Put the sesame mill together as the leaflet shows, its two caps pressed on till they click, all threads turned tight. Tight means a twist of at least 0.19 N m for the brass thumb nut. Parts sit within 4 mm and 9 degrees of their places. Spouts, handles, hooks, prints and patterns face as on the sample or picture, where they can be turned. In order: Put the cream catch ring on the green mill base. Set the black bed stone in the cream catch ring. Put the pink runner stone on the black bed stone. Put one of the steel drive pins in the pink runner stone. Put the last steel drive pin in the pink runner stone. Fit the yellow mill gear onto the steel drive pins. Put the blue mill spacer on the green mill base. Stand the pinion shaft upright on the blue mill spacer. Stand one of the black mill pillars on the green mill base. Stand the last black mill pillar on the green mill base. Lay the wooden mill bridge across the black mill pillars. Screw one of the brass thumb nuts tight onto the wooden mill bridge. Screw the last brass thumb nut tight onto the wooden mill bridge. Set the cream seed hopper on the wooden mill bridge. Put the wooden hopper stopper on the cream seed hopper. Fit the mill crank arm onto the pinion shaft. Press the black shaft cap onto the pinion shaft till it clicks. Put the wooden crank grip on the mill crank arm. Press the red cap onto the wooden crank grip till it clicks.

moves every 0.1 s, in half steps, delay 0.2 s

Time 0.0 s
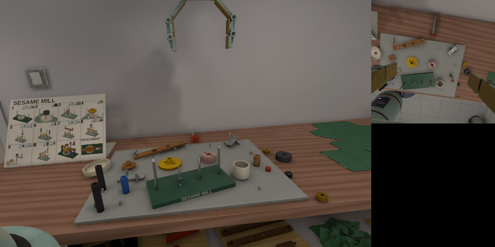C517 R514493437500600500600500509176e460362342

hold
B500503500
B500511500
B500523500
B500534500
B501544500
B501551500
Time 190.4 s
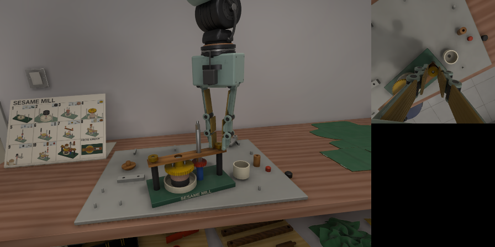C517 R520558390500600500580500440027e449392342

R500500500502582501500
R500500500502580501500
R500500500502578501500
R500500500502578501500
R500500500502580501500
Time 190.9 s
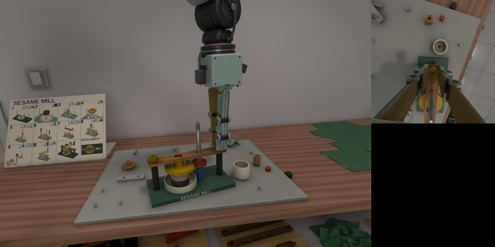C517 R520558390500600500515500401027e449392342

R500500500500580500500
R500500500500578500500
R500500500503578500500
R500500500501578498500
R500500500500578500500
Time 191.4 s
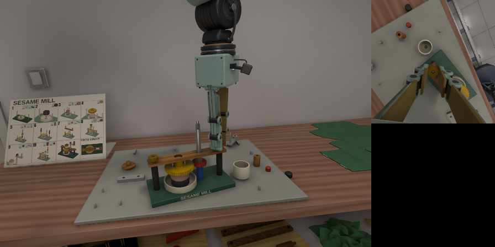C517 R520558390500600500443500418027e449392342

R500500500501578498500
R500500500503580500500
R500500500501580498500
R500500500500582500500
R500500500500582500500
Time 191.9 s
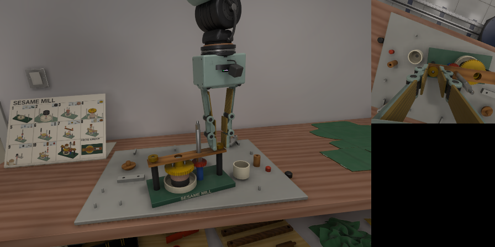C517 R520558390500600501402500478027e449392342

R500500500500580500500
R500500500501578498500
R500500500500580500500
R500500500500574500500
R500500500500546500500
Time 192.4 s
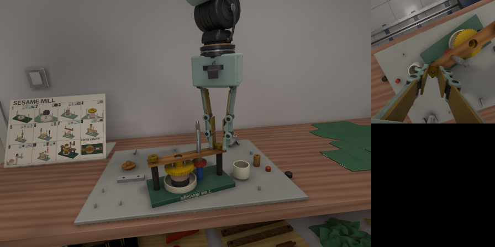C517 R520558390501600500413500550027e449392342

R500500500500518500500
hold
hold
R500500500500504500510
hold
R500500500500502500500
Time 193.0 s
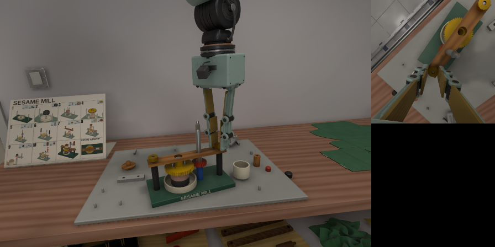C517 R520558390501600500430500571027e449392342

hold
R500500500500494500500
R500500500500464500500
R500500500500434500500
R500500500500422500500
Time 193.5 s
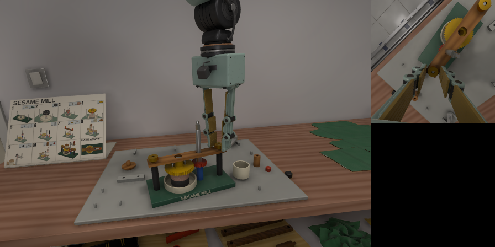C517 R520558390501600500427500568037e449392342

R500500500500422500500
R500500500500422500500
R500500500500420500500
R500500500500422500500
R500500500500422500500
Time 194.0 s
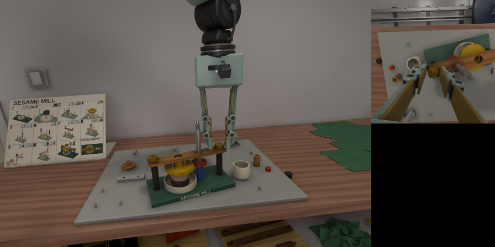C517 R520558390500600501400500501037e449392342

R500500500500422500500
R500500500500422500500
R500500500500422500500
R500500500498420499500
R500500500498420499500
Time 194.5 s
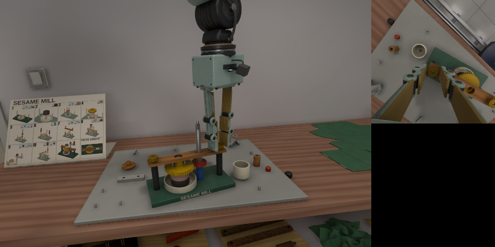C517 R520558390500600501426500433037e449392342

R500500500500422500500
R500500500500422500500
R500500500500422500500
R500500500500422500500
R501500498500422500500
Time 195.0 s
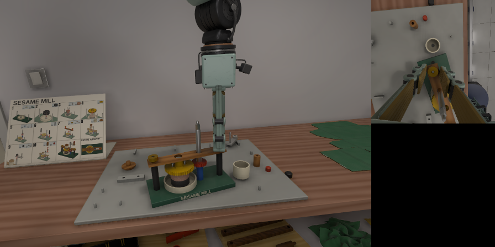C517 R520558390500600500493500400037e449392342

R500500500500420500500
R500500500500420500500
R500500500500418500500
R500500500500418500500
R500500500498418499500
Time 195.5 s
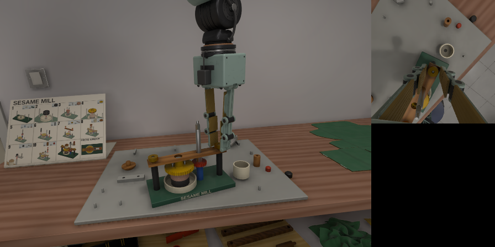C517 R520558390500600500564500423037e449392342

R500500500498420499500
R499500502500420500500
R500500500500418500500
R500500500500420500500
R500500500500422500500
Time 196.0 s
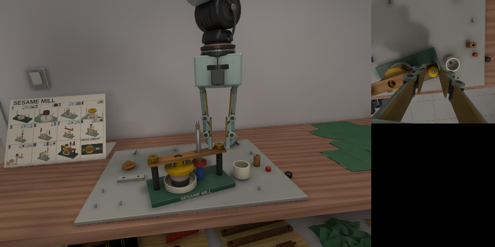C517 R520558390500600500600500491037e449392342

R500500500500422500500
R500500500500422500500
R500500500500422500500
R500500500500422500500
R500500500500422500500
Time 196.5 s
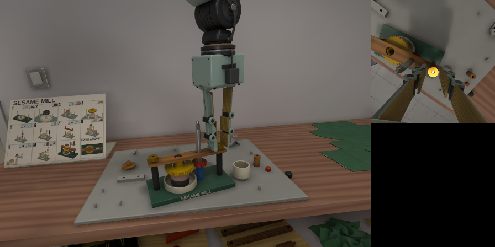C517 R520558390500600500579500562037e449392342

R500500500500420500500
R500500500500422500500
R500500500500428500500
R500500500501456498500
R500500500501484498500
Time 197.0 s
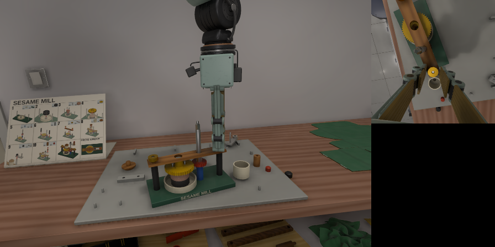C517 R520558390500600500515500599037e449392342

R500500500500498500500
R500500500500502500484
hold
hold
hold
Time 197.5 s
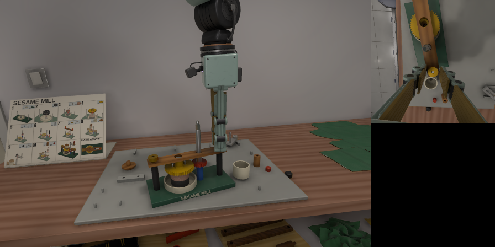C517 R520558390501600500502500600037e449392342

hold
hold
R500502500500500500492
hold
R500502500500506500500
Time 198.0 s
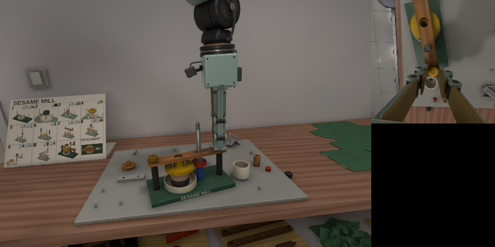C517 R520558390501600501502499600026e449392342

R500502500500534500500
R500502500500568500500
R500502500500582500500
R501500498502582501504
R501500498502584501500
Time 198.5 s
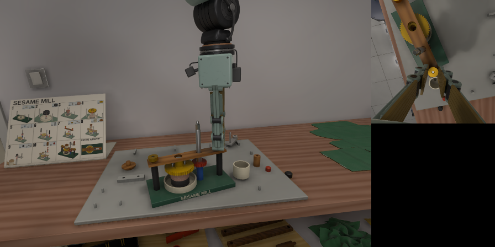C517 R520558390501600500534500594025e449392342

R500500500502588501500
R500500503500588500500
R502500501500586500500
R500500500500586500500
R500500500500584500500
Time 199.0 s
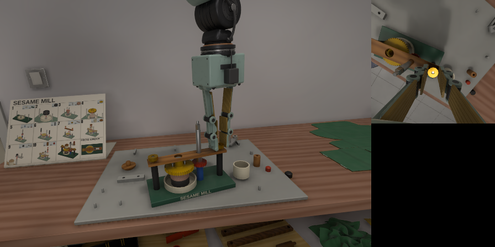C517 R520558390500600500589500545027e449392342

R500500500500582500500
R500500500500586500500
R498500499500588500500
R498500499500588500500
R496500499500584500500
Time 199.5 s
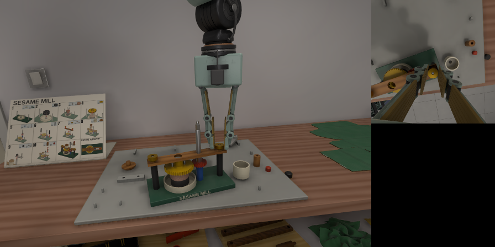C517 R521558390500600500596500471027e450392342

R494500500502580501500
R496500502502586501500
R499500502501588498500
R502500501501588498500
R500500500500586500500
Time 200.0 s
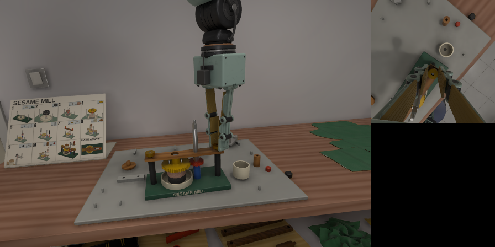C517 R520558390500600500548500412027e450392342

R502500501502586501500
R502500501501584498500
R502500501500582497500
R499500502500582500500
R499500504500586500500
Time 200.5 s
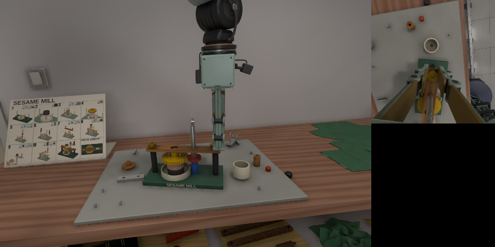C517 R520558390500600500472500404025e450392342

R502500504500588500500
R497500503500586500500
R499500502500584500500
R499500502499580502500
R502502501500564500500
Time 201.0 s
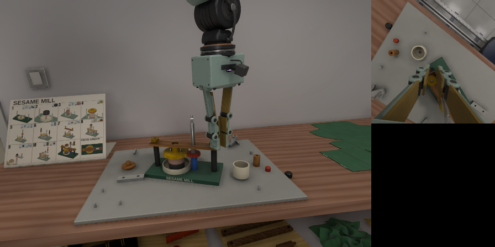C517 R520558390501600501413501451020e449392342

R502502501500532500500
hold
hold
R500500500500500500500
hold
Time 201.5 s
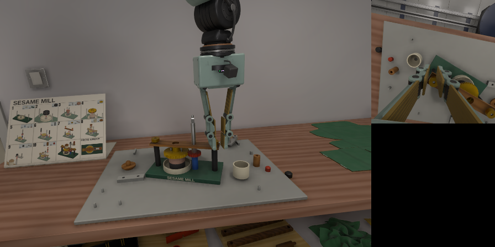C517 R520558390500600500401500487020e449392342

hold
hold
hold
R500500500500500500517
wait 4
R498500506500498500500
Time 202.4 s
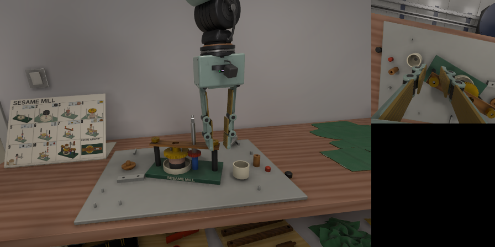C517 R520558390500600500401500487037e449392342

R495500515500494500500
R492500522500490500500
R491500526500488500500
R492500525500488500500
R494500519500492500500
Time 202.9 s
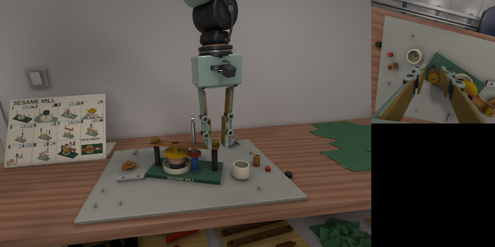C517 R519558393500600500402500482037e449392344

R497500510
hold
R500500500502500501484
hold
hold
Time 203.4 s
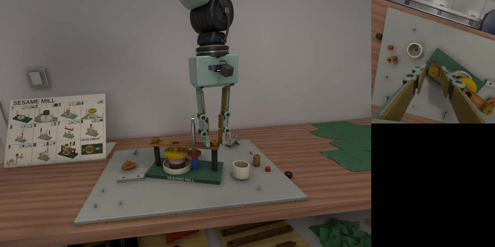C517 R518558397500600500403500477037e448393346

hold
hold
hold
R500500500500500500494
R500500500500508500500
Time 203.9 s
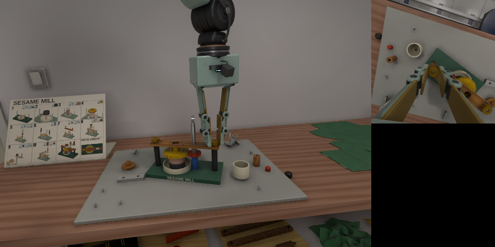C517 R518558397500600500403500477026e448393346

R500500500500518500500
R500500500500522500500
hold
hold
R501500498500506500513
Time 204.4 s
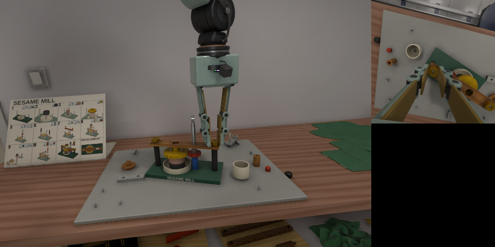C517 R518558397499600500401499485026e448393346

hold
hold
hold
hold
R500496500498500499500
R500494500498494499500
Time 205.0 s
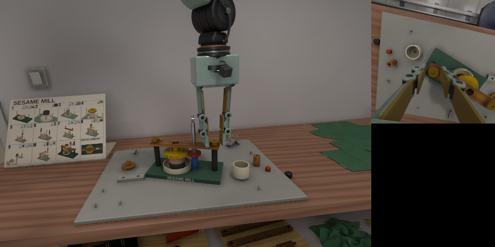C517 R518558397499600500401499487039e448393346

R499494502500486500500
R499498502500476500500
R499500502500470500500
R497500500500464500500
R497500500500462500500
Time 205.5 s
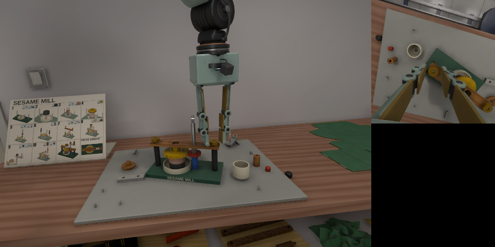C517 R518557397500600500403500477039e448393346

R494500500500462500513
R493500502500462500500
R493500502500462500500
R492500503500464500500
R490500502500464500500
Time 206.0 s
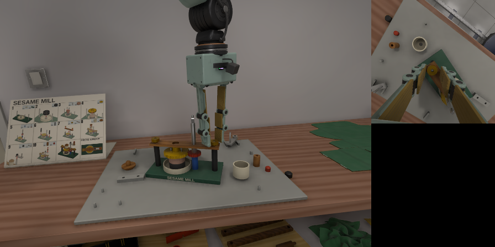C517 R516557397500600500417500444043e447392346

R490500502500462500500
R489500504502462501500
R486500504502464501500
R486500504500464500500
R486500504500466500500
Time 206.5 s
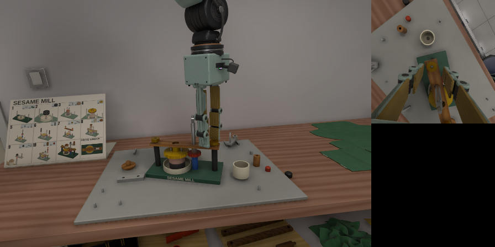C517 R514557398500600500442500418052e445391346

R489502504499470502500
R492504501499478502500
R493512502500486500500
R497516500500492500500
R500518500
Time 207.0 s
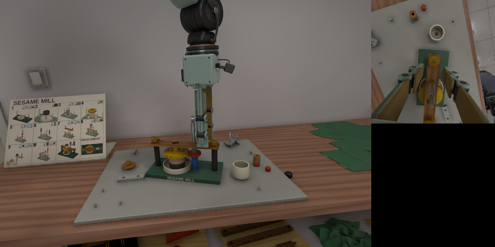C517 R511558399500600500469500405052e444391347

R500514500
R500506500
hold
R500500500500500500478
hold
